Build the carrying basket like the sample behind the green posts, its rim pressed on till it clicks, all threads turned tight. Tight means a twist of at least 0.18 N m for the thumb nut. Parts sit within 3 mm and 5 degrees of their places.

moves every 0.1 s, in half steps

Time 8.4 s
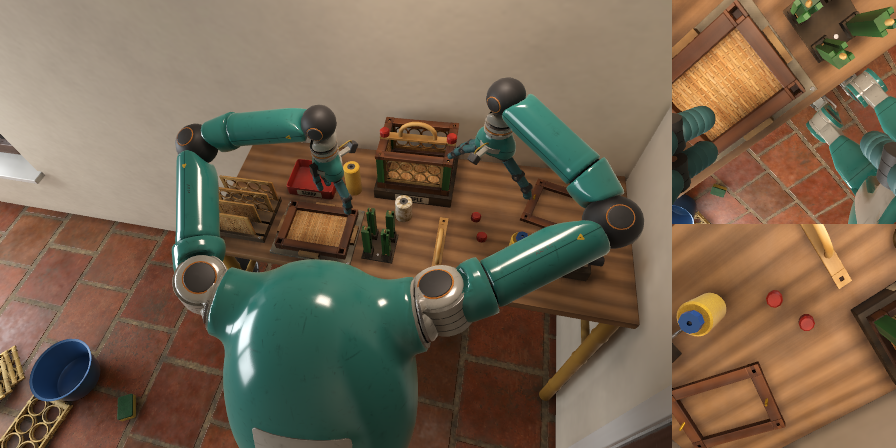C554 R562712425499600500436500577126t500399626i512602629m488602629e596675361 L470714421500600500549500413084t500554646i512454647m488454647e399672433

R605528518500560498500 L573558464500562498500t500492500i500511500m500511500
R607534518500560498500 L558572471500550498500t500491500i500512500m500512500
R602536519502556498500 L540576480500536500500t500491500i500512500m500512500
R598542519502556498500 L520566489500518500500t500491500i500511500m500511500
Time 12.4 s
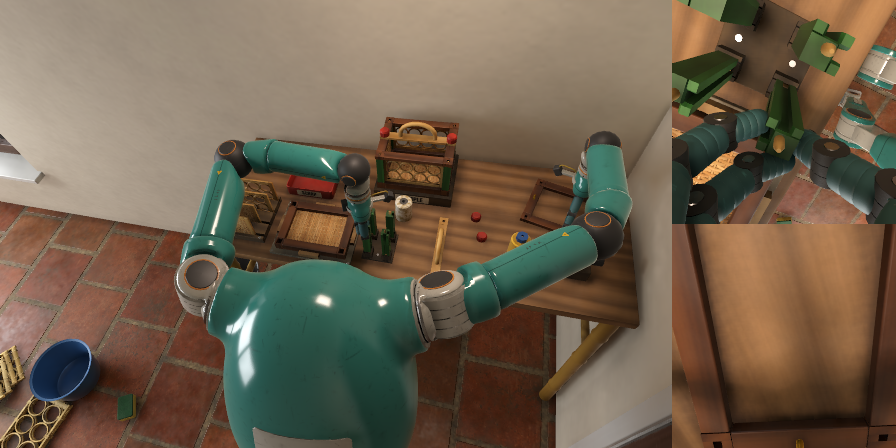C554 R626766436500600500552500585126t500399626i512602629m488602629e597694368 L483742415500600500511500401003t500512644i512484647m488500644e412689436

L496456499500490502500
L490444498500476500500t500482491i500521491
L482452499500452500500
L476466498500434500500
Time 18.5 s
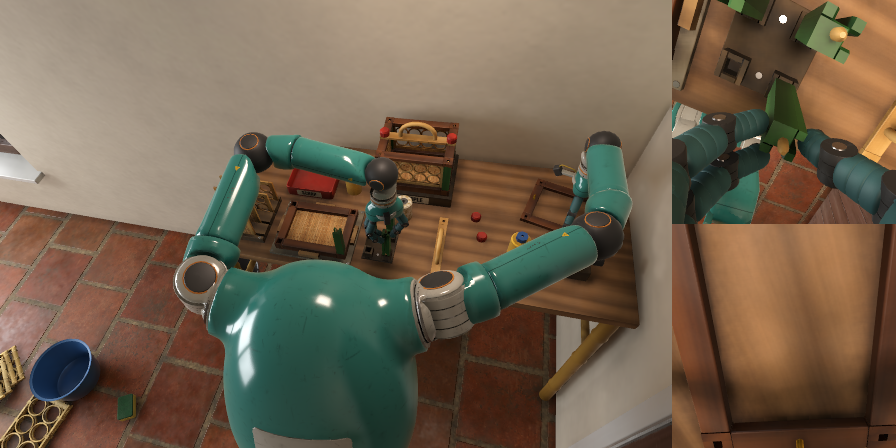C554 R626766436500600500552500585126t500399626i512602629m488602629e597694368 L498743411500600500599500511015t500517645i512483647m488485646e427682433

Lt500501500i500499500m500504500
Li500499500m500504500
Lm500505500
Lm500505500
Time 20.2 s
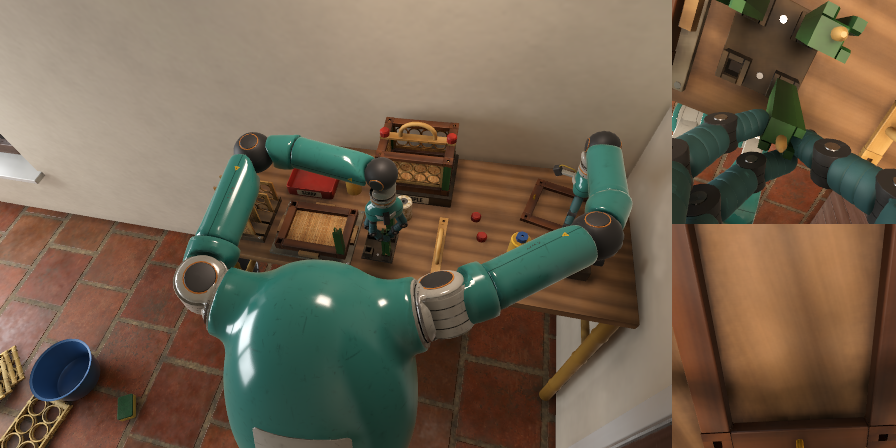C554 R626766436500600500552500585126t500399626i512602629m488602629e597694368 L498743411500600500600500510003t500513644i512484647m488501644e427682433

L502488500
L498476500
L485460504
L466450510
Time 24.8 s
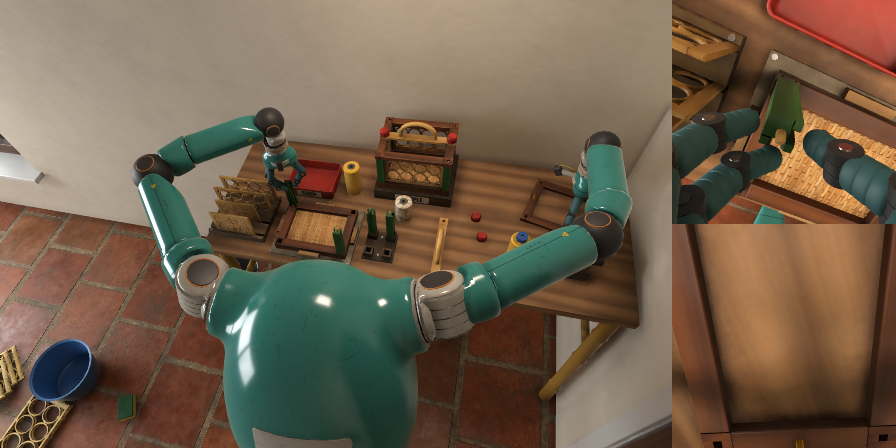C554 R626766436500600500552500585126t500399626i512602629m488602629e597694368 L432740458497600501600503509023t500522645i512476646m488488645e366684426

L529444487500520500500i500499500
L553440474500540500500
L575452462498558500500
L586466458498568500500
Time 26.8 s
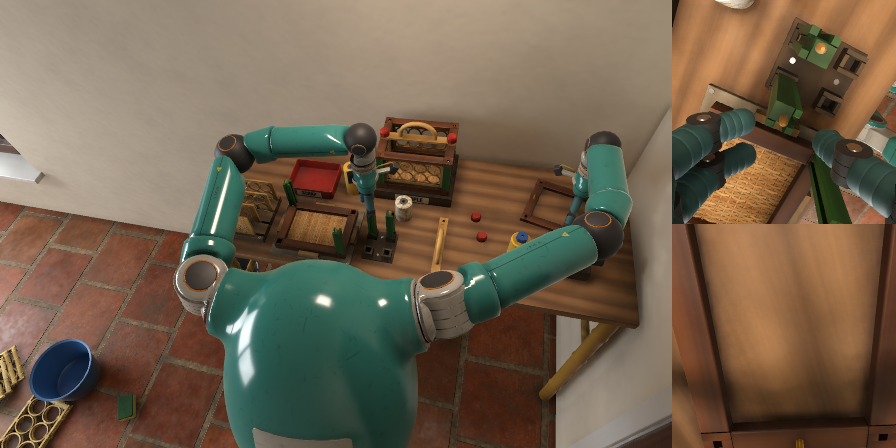C554 R626766436500600500552500585126t500399626i512602629m488602629e597694368 L488736429500600500511500401032t500525646i512476646m488476647e414685436

L498540498500502498500t500495500m500505500
L500536500t500495500i500505500m500505500
L500522500t500495500m500505500
Lt500495500i500505500m500505500
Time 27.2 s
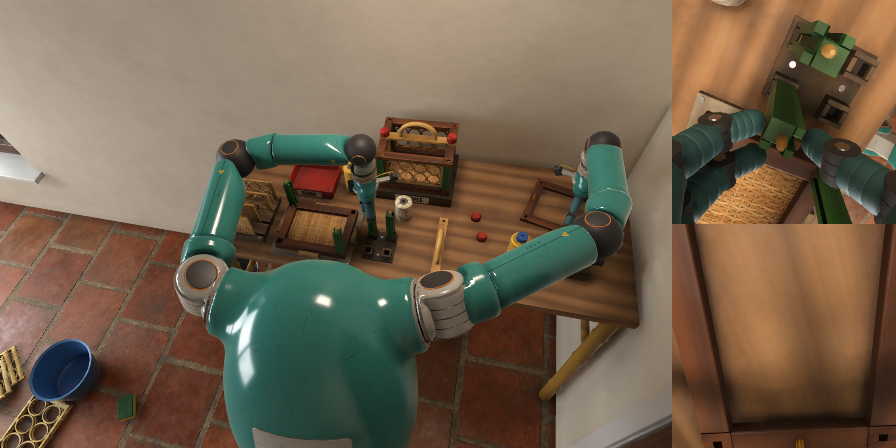C554 R626766436500600500552500585126t500399626i512602629m488602629e597694368 L488743429500600500510500401019t500518646i512482646m488483647e413689436

Lt500495500i500505500m500505500
Lt500495500i500505500m500505500
Lt500500499i500499500m500505500
Lm500505500
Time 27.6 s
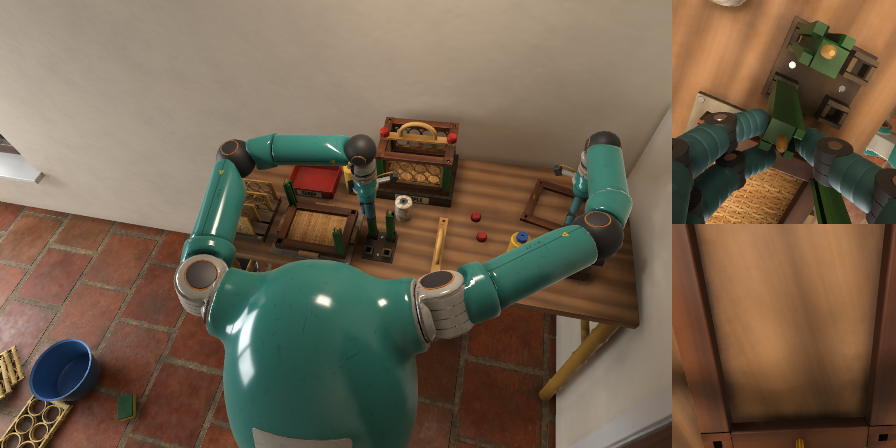C554 R626766436500600500552500585126t500399626i512602629m488602629e597694368 L488743429501600500510500401013t500515646i512483647m488489647e413689436

Lt500501499i500500499m500506499
Lm500506500
Lt500496499i500504499m500503499
Lt500488495i500510496m500507496
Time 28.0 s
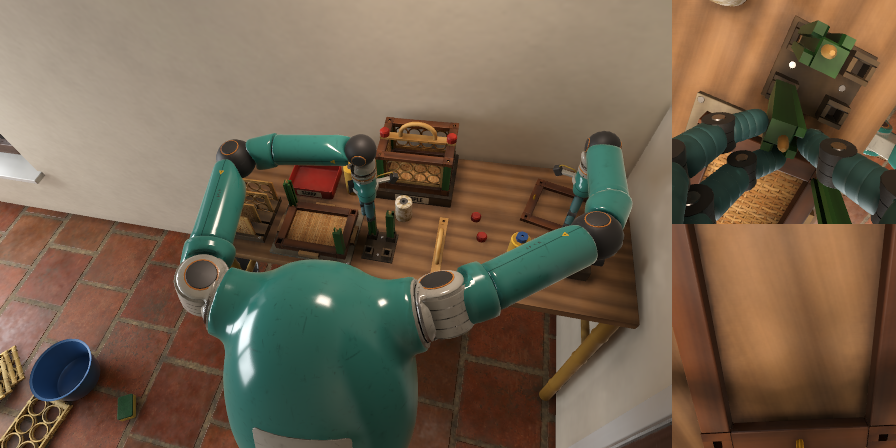C554 R626766436500600500552500585126t500399626i512602629m488602629e597694368 L488743429500600500510500401010t500516645i512483647m488495647e413689436

Lt500481491i500516494m500512493
Lt500481491i500517493m500511494
Li500518493m500507496
Li500519493m500505498
hold
Li500519492
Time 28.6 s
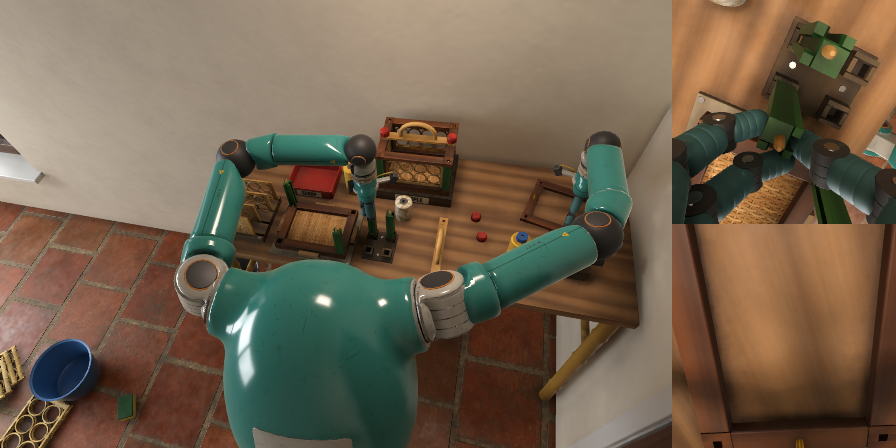C554 R626766436500600500552500585126t500399626i512602629m488602629e597694368 L488743429501600500510500401003t500512644i512483646m488499644e413689436

hold
L498492498500500502500
L498478498
L497458504
L490442512
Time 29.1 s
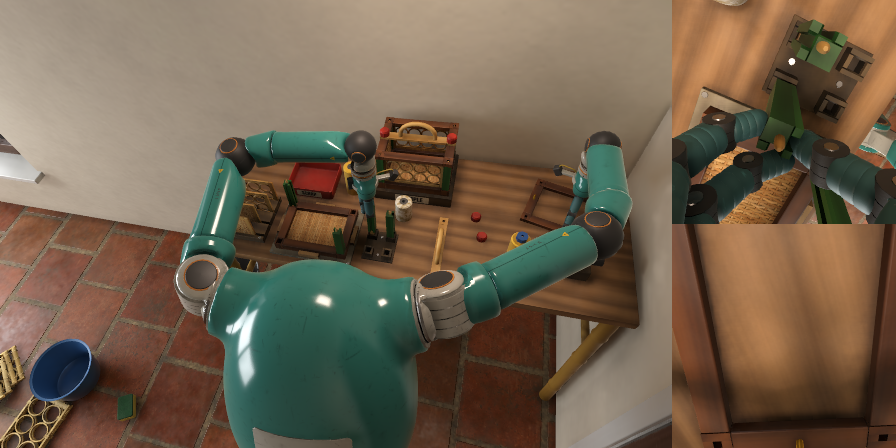C554 R626766436500600500552500585126t500399626i512602629m488602629e597694368 L487738429500600500510500401003t500512644i512483646m488499644e413686436

L472444536502500500500
L454460557
L446486568504500499500
L449508564
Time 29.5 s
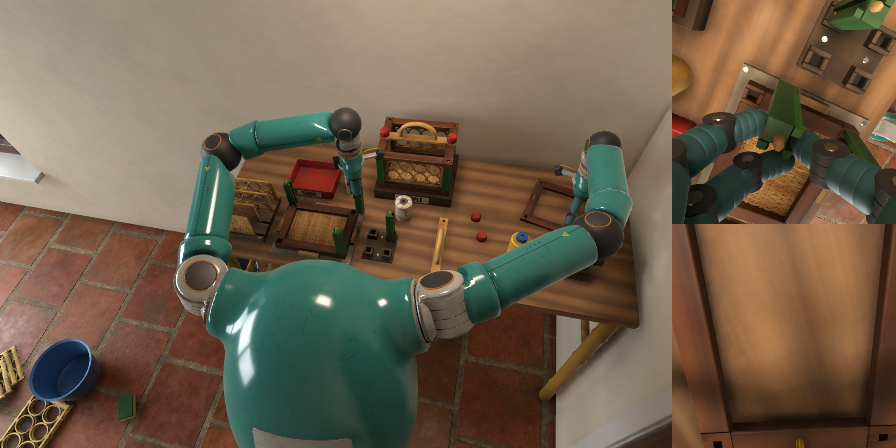C554 R626766436500600500552500585126t500399626i512602629m488602629e597694368 L479730440500600502510502401003t500512644i512483646m488499644e405682436

L464524543i500520491m500504498
L485530520502500500500
L497520506
hold
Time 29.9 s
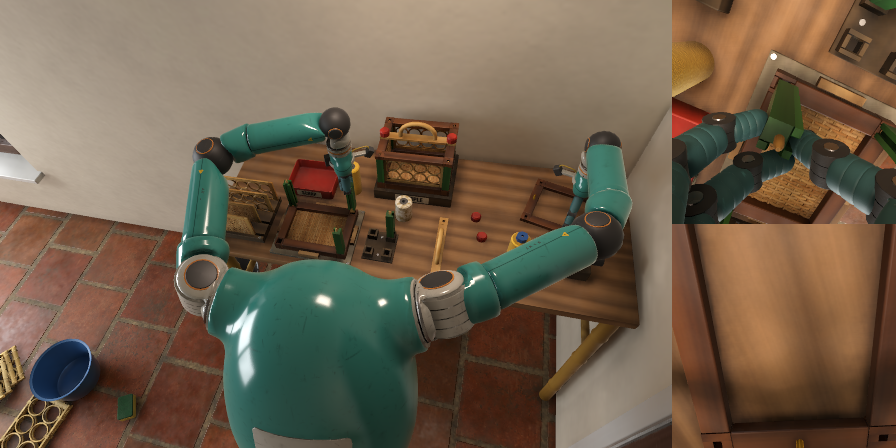C554 R626766436500600500552500585126t500399626i512602629m488602629e597694368 L474735446501600503510503401003t500512644i512483646m488499644e400685436

hold
L498504502502500500500
L495508503502502498500
L495510503
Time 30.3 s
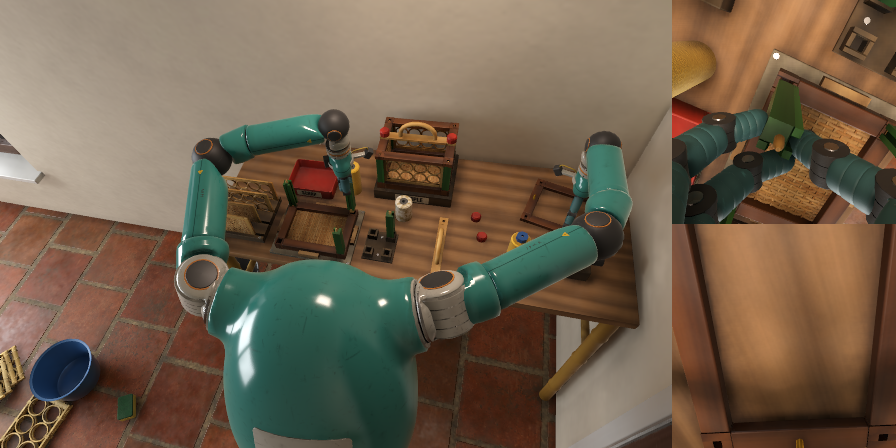C554 R626766436500600500552500585126t500399626i512602629m488602629e597694368 L474736446501600504509504401003t500512644i512483646m488499644e400686436

L500512502
L502516500
L500520498
L500522498i500521491m500503499
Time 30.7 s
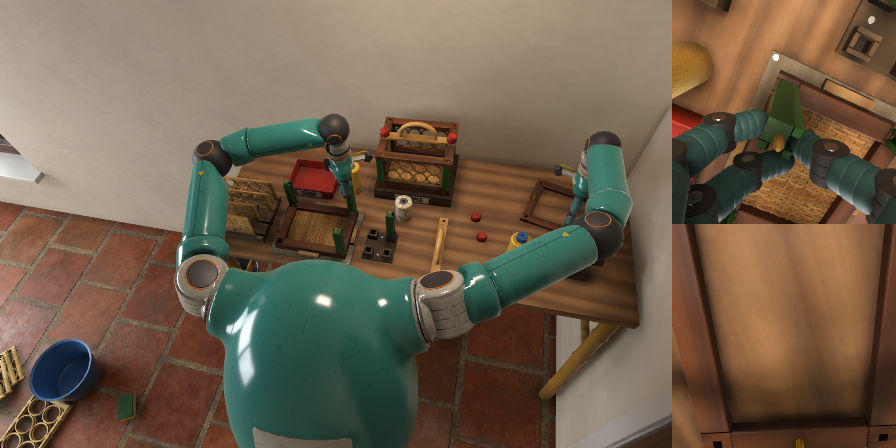C554 R626766436500600500552500585126t500399626i512602629m488602629e597694368 L474740446501600504509504400003t500512644i512483646m488499644e399687436

L500520500
L500512500
hold
hold
Lt500488494i500516493m500502499
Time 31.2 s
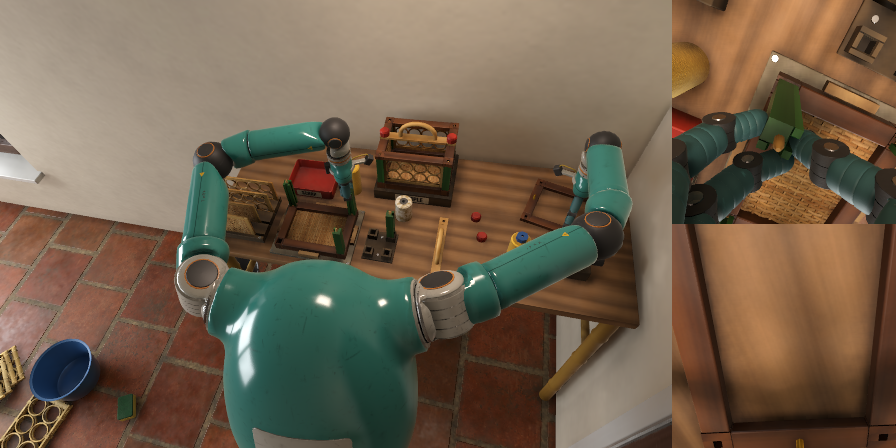C554 R626766436500600500552500585126t500399626i512602629m488602629e597694368 L474742446501600504509504401004t500512644i512483646m488499644e399689436

Lt500496498i500506498m500501500
L500500502t500501500i500499500m500499500
Lt500502500i500498500m500498500
L500500500t500503500i500497500m500496500
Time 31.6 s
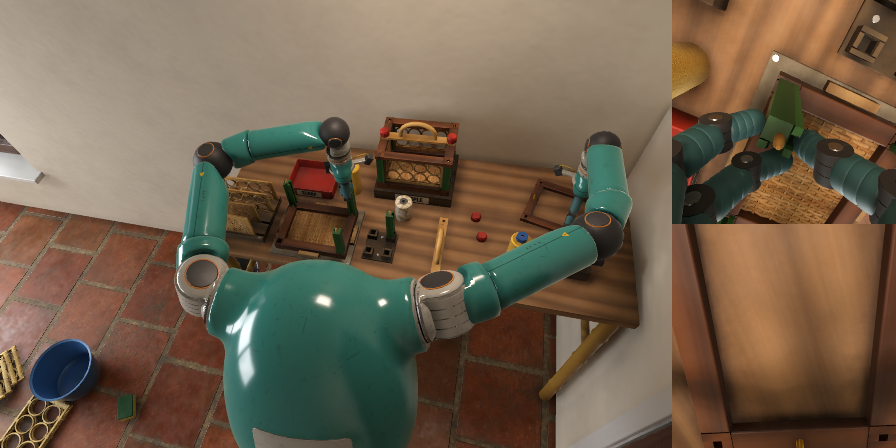C554 R626766436500600500552500585126t500399626i512602629m488602629e597694368 L474742446501600504509504401008t500514644i512481647m488498644e399689436

L500494500t500504500i500497500m500495500
L500474500t500511501i500490500m500480502
L505454497t500509501i500493500m500481502
L528440478t500507501i500498500m500485502
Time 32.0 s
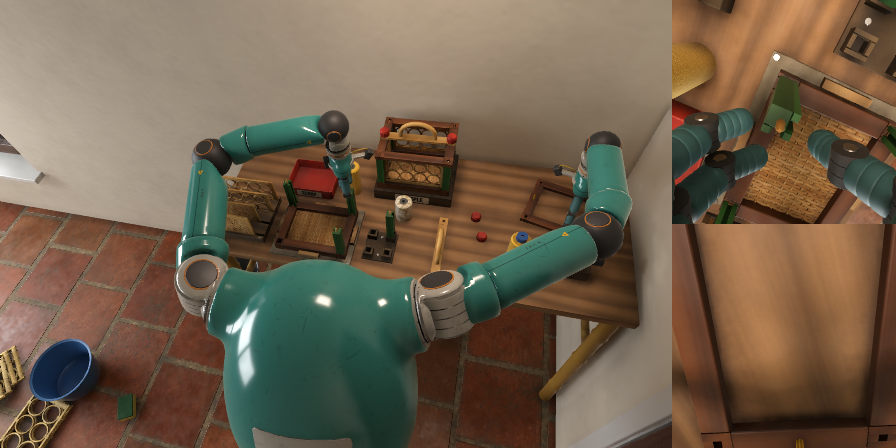C554 R626766436500600500552500585126t500399626i512602629m488602629e597694368 L474735446501600504509504401030t500524645i512473647m488480646e399686436

L556442457498498502500m500492501
L577458442496498501500
L586480433496498501500e587478490
L586502433496498501500
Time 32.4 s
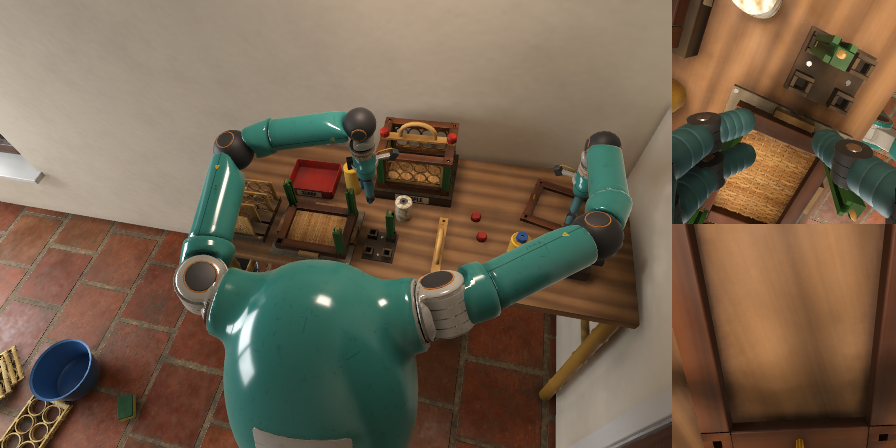C554 R626766436500600500552500585126t500399626i512602629m488602629e597694368 L491728433500600502511502401033t500525645i512475647m488475646e415680435

L579518440
L551534460498500500500
L523538482
L505526497
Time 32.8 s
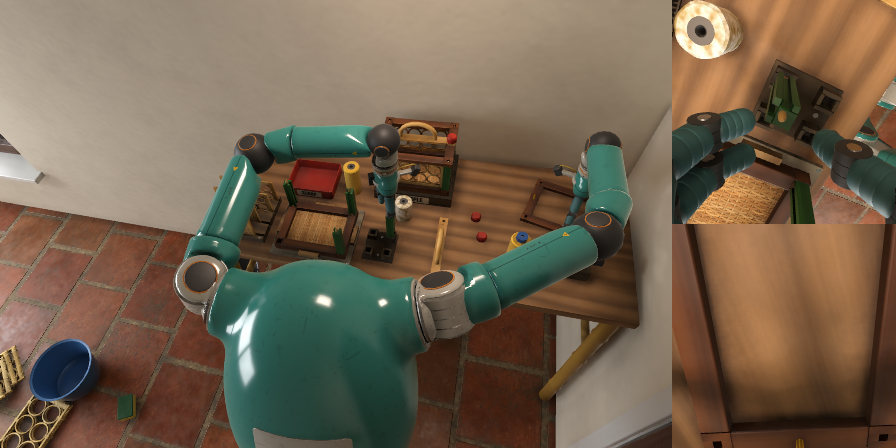C554 R626766436500600500552500585126t500399626i512602629m488602629e597694368 L500734426500600500511500401033t500526645i512475647m488475646e427683433

L500508500
L500502500
hold
L500504500t500496500i500504500m500504500
L498518500i500505500
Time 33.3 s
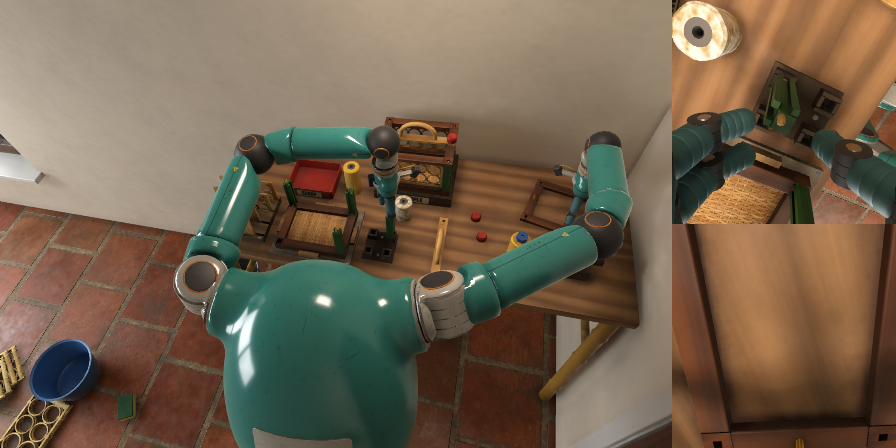C554 R626766436500600500552500585126t500399626i512602629m488602629e597694368 L500735426500600500511500401032t500525645i512476647m488476646e426683433

L498532500498500502500t500495500i500505500m500505500
L498540500t500495500i500505500m500505500
L500536500500500500500t500496500i500505500m500504500
L500522500t500496500i500505500m500505500
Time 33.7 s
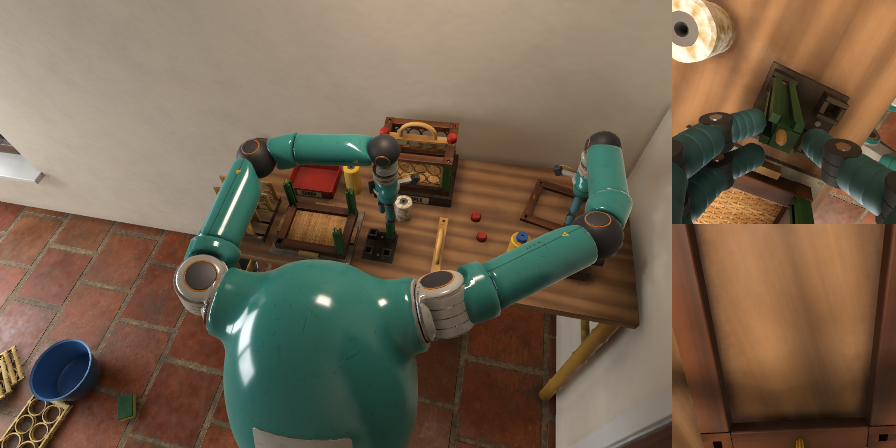C554 R626766436500600500552500585126t500399626i512602629m488602629e597694368 L500742425499600499511499401020t500519645i512482647m488482646e426688433

Lt500496500i500505500m500505500
Lt500496500i500505500m500505500
L500500500t500501500i500500499m500505500
Li500500499m500505500
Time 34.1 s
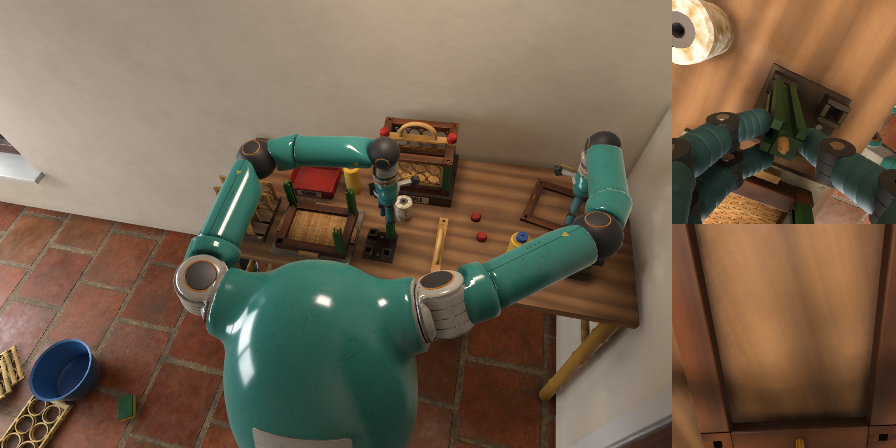C554 R626766436500600500552500585126t500399626i512602629m488602629e597694368 L500743425500600500511500401014t500517646i512484647m488487646e426688434

Lm500505500
Lm500505500
Lm500505500
Lt500496499i500502499m500502499
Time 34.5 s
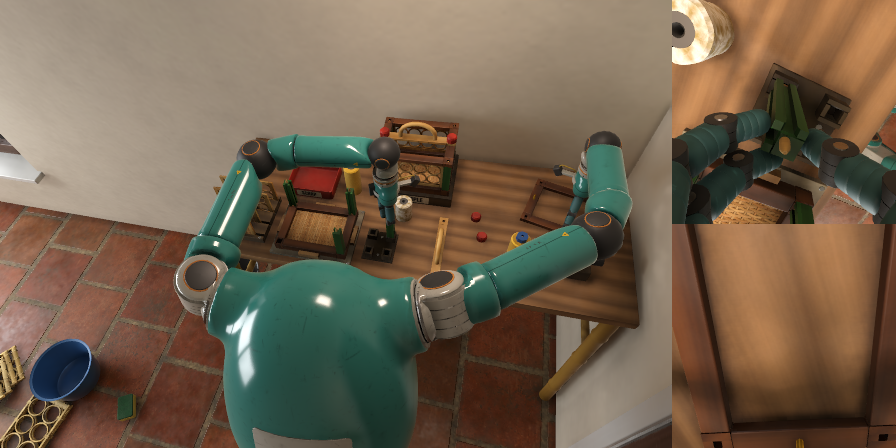C554 R626766436500600500552500585126t500399626i512602629m488602629e597694368 L500743425500600500511500401012t500518646i512484646m488493647e426688434

Lt500488495i500509497m500507496
Lt500481492i500514495m500512494
Lt500486494i500513495m500508496
Lt500488495i500514495m500505498
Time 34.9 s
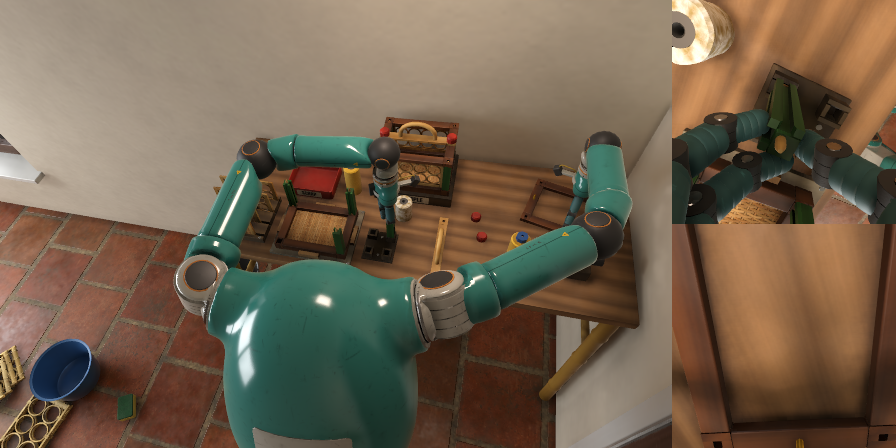C554 R626766436500600500552500585126t500399626i512602629m488602629e597694368 L500743426500600500511500401005t500513644i512484646m488499644e426688433

Lt500488495i500516494
hold
Lt500487495
L500498500t500486494i500517493
L500486500m500505498
L496472499500502500500t500485493i500518493
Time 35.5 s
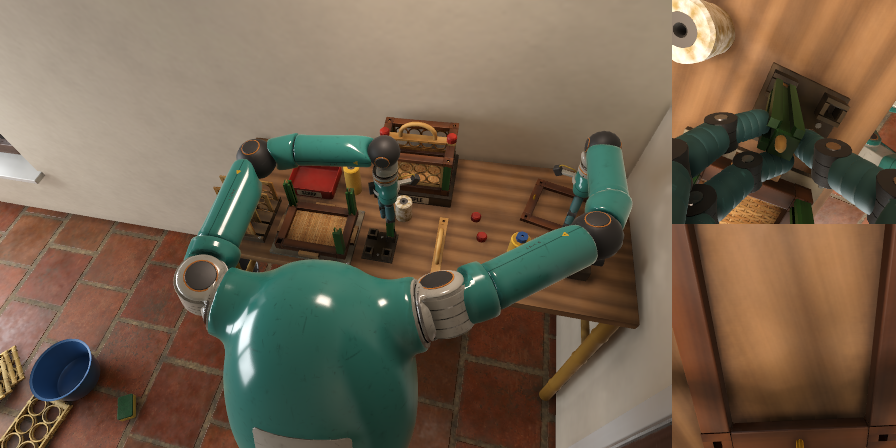C554 R626766436500600500552500585126t500399626i512602629m488602629e597694368 L500741425500600500511500401004t500513644i512484646m488499644e426688433

L478456500i500519493
L453446500
L425454502500500498500t500484493i500520492m500505498
L402470502t500483492
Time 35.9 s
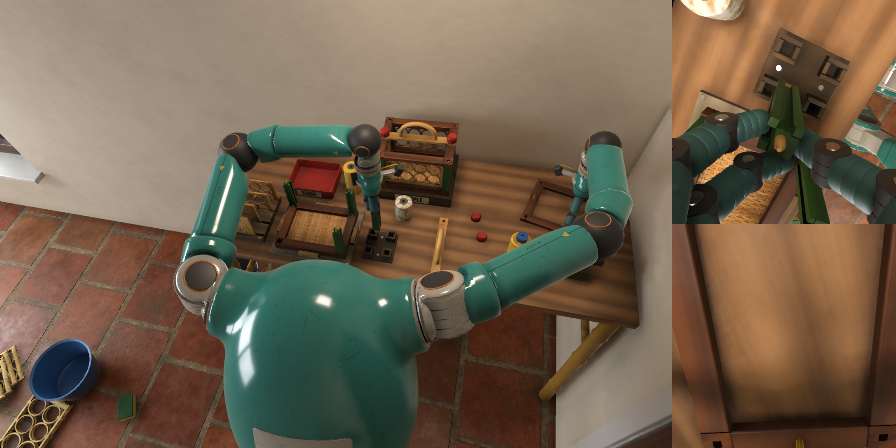C554 R626766436500600500552500585126t500399626i512602629m488602629e597694368 L488732426501600500510500401004t500513644i512485647m488499644e417683435

L390482502502500500500t500482491i500521490m500507497
L388486501
L388490501m500506497e388492489
L388494501500500500500
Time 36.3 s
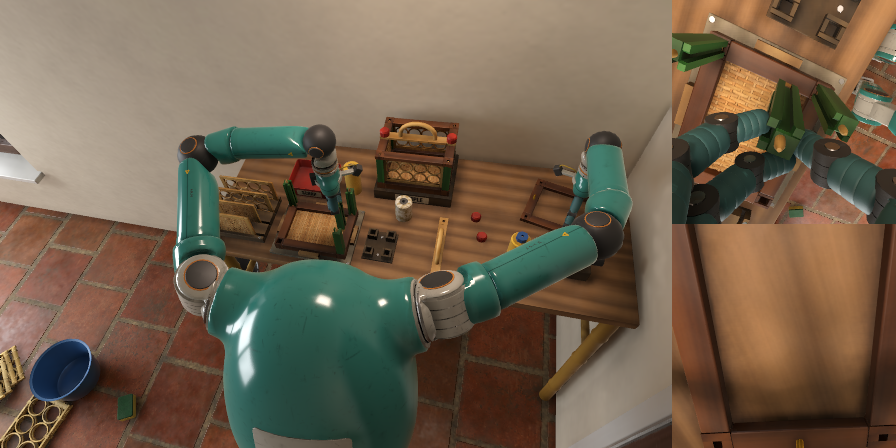C554 R626766436500600500552500585126t500399626i512602629m488602629e597694368 L464729426501600502510502401003t500513644i512485647m488500644e393681435

L388498501
L388502501500500500500
L388502503
L388506503502500500500
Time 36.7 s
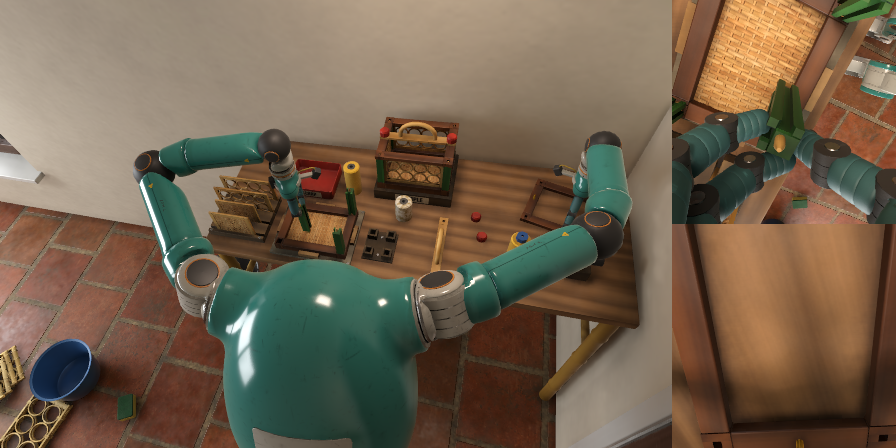C554 R626766436500600500552500585126t500399626i512602629m488602629e597694368 L439729426502600502510502401003t500513644i512485647m488500644e368682426

L392510502i500522490m500504498e394492429
L400514501
L427522502
L457524501502500500500
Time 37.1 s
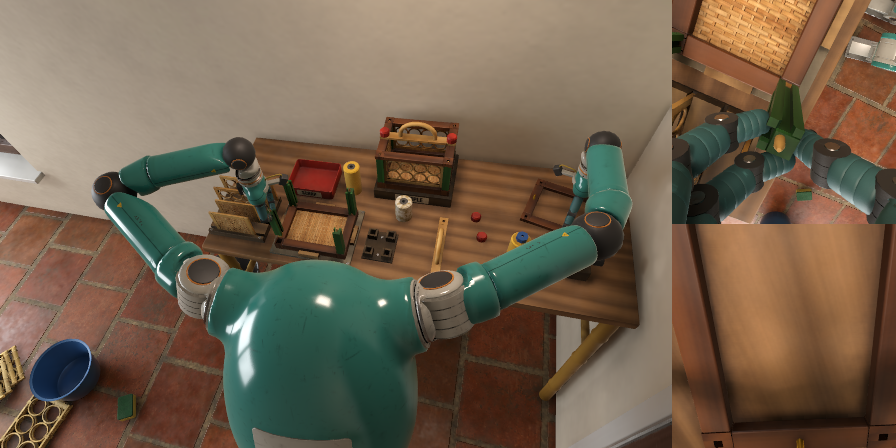C554 R626766436500600500552500585126t500399626i512602629m488602629e597694368 L421733427502600503510503401003t500513644i512485647m488500644e348681412

L482518501
hold
L500500500500500502500
hold
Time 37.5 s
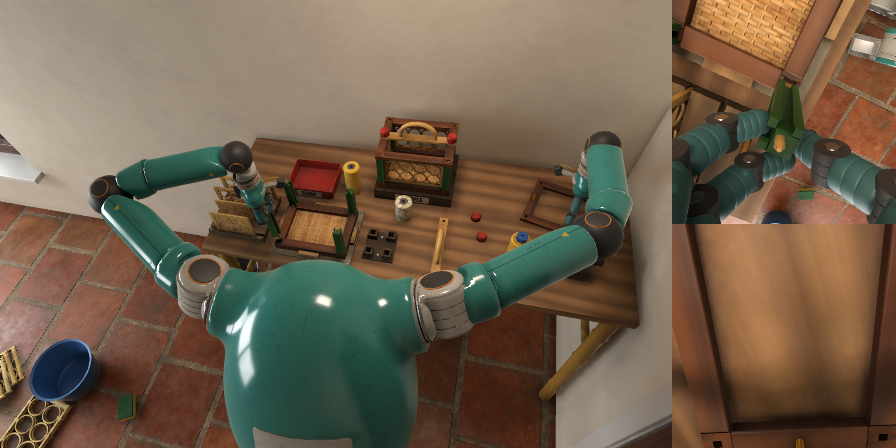C554 R626766436500600500552500585126t500399626i512602629m488602629e597694368 L420735426501600504510504401003t500513644i512485647m488500644e346682410

hold
L500508500
L500514498498500500500
L501516496t500483492i500523489m500503499
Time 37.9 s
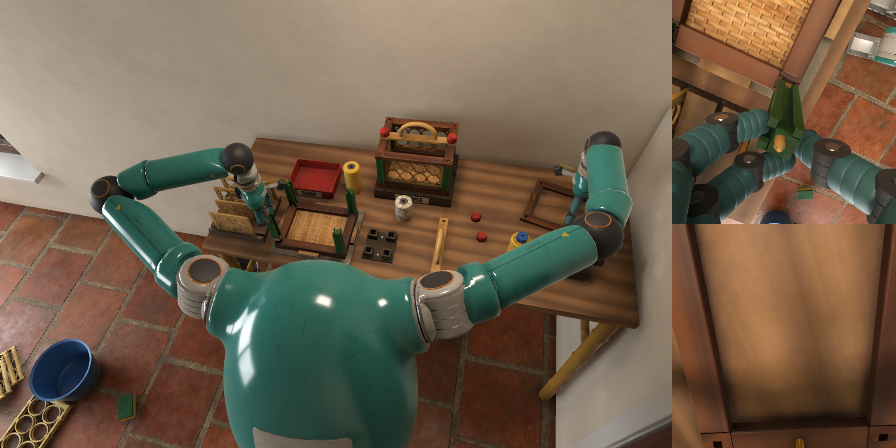C554 R626766436500600500552500585126t500399626i512602629m488602629e597694368 L420737426501600503510503401003t500513644i512485647m488500644e346682410

L502514498
L500516500
L500518500
L500522500
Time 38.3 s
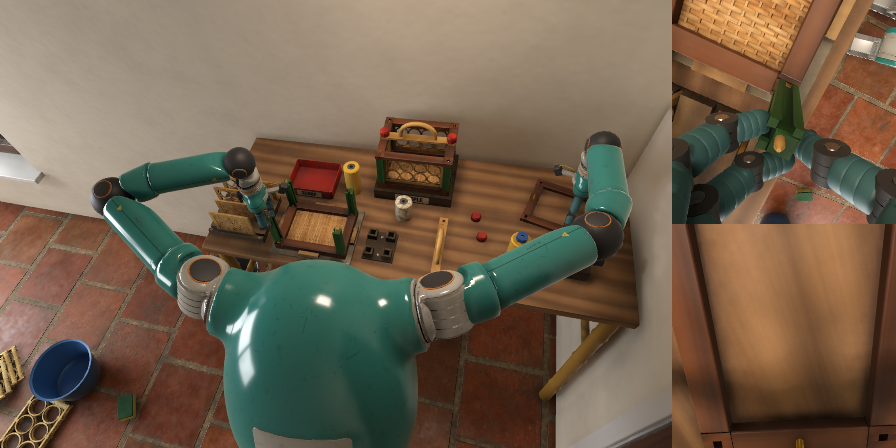C554 R626766436500600500552500585126t500399626i512602629m488602629e597694368 L420740426501600503510503401004t500513644i512485647m488500644e346684410

L500522500
L500514500
hold
hold
hold
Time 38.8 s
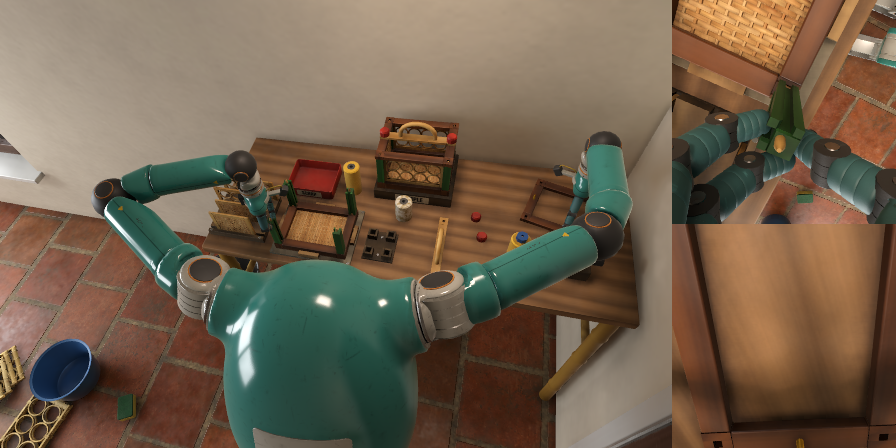C554 R626766436500600500552500585126t500399626i512602629m488602629e597694368 L420742426502600503510503401003t500513644i512485646m488500644e346685410

L500502500t500491496i500512495m500501499
L500498502t500499500i500501500m500500501
Lt500502500i500499500m500498500
Lt500503500i500498500m500497500
L500498500t500503500i500497500m500496500
